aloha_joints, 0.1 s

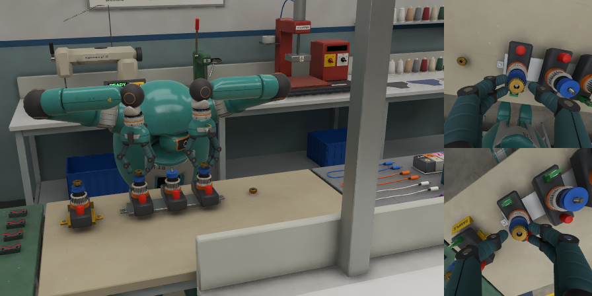R joints 129 72 -76 112 111 -94 7, 453 -163 138, 0 0 -100, 46 89 0, 33, tips 0 -25 145, 12 25 147, -12 24 146. L joints 132 53 -77 104 -70 93 -4, 454 47 138, 1 0 -100, 10 -99 0, 33, tips 0 26 146, 12 -25 147, -12 -24 147. Torso joints 369. Base. Camera 1866 -319 688, -90 28 -33, 30 96 -1
[2.310, 0.930, -1.344, 1.814, -1.214, 1.619, -0.063, 0.27, 0.000, 0.026, 0.146, 0.012, -0.025, 0.147, -0.012, -0.024, 0.147, 2.244, 1.265, -1.334, 1.963, 1.945, -1.647, 0.123, 0.26, 0.000, -0.025, 0.145, 0.012, 0.025, 0.147, -0.012, 0.024, 0.146, 0.369, 0.000, 0.000, 0.000]

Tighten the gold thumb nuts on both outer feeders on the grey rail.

[2.346, 0.940, -1.392, 1.814, -1.193, 1.584, 0.411, 0.27, 0.000, 0.025, 0.146, 0.012, -0.026, 0.147, -0.012, -0.024, 0.147, 2.203, 1.258, -1.279, 1.963, 1.929, -1.673, -0.348, 0.26, 0.000, -0.025, 0.145, 0.012, 0.025, 0.147, -0.012, 0.025, 0.146, 0.368, 0.000, 0.000, 0.000]
